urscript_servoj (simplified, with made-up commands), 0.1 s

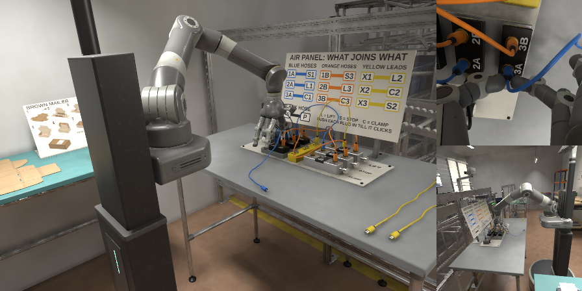R joints -46 56 -56 97 -107 -69 -13, 630 83 82, -1 2 -100, -100 -6 1, 6, tips 0 -17 159, 30 95 176, 0 12 161, -30 94 176. Torso joints 809. Base. Camera -375 -801 521, 58 75 -32, 77 -63 -8
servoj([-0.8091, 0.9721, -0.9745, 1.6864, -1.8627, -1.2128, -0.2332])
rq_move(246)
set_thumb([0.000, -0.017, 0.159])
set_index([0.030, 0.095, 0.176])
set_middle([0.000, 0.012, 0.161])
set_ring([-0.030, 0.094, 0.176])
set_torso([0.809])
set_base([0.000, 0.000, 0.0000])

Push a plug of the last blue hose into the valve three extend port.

servoj([-0.8061, 0.9719, -0.9719, 1.6864, -1.8628, -1.2171, -0.2323])
rq_move(255)
set_thumb([0.000, 0.003, 0.145])
set_middle([0.000, -0.019, 0.138])
set_ring([-0.030, 0.095, 0.176])
set_base([0.000, 0.000, 0.0001])
